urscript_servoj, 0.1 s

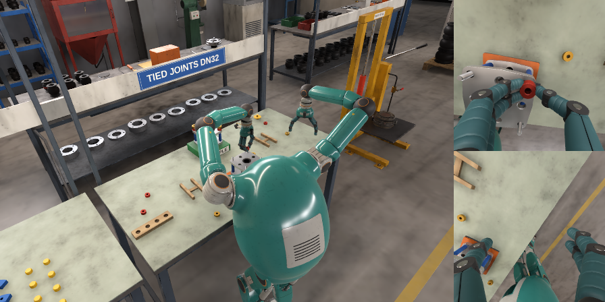R joints 29 124 -3 111 123 -86 155, 367 -412 222, 0 0 -100, -66 -75 1, 121, tips 0 -70 145, 12 68 146, -12 68 147. L joints 130 20 -94 70 -62 79 4, 472 -117 143, -1 -1 -100, 38 -93 1, 16, tips 0 16 144, 12 -17 145, -12 -16 145. Torso joints 440. Base. Camera -786 547 1111, 76 -32 -57, -42 -90 -5
servoj([0.5136, 2.1577, -0.0530, 1.9310, 2.1512, -1.5094, 2.7099]) # right
rq_move(11) # right
set_thumb([0.000, -0.070, 0.145]) # right
set_index([0.012, 0.068, 0.146]) # right
set_middle([-0.012, 0.068, 0.147]) # right
servoj([2.2719, 0.3499, -1.6362, 1.2153, -1.0868, 1.3843, 0.0763]) # left
rq_move(223) # left
set_thumb([0.000, 0.016, 0.144]) # left
set_index([0.012, -0.017, 0.145]) # left
set_middle([-0.012, -0.016, 0.145]) # left
set_torso([0.440])
set_base([0.000, 0.000, 0.0000])

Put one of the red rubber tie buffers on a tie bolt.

servoj([0.5105, 2.1581, -0.0502, 1.9304, 2.1514, -1.5091, 2.7099]) # right
rq_move(12) # right
set_thumb([0.000, -0.069, 0.145]) # right
set_index([0.012, 0.068, 0.147]) # right
servoj([2.2664, 0.3481, -1.6391, 1.2183, -1.0916, 1.3779, 0.0792]) # left
rq_move(253) # left
set_thumb([0.000, -0.007, 0.132]) # left
set_index([0.012, 0.005, 0.136]) # left
set_middle([-0.012, 0.003, 0.137]) # left
set_base([0.000, 0.000, 0.0001])
